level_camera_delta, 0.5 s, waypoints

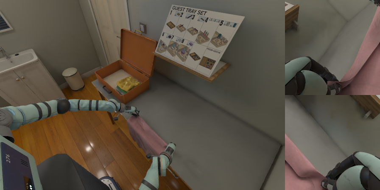R 116 790 305, 22 94 26, 60 -34 72, 0, tips 19 38 103, 18 47 106, 5 40 103. L -100 791 559, 34 94 5, -93 34 -13, 0, tips 14 -41 102, 17 -51 107, 3 -44 105. Base. Camera 836, -5 72 69, 100 7 0

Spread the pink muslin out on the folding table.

R501500500t500532478i497472484m499492495 L500500500500500498500t501489495i500519492m501505497 B499500501
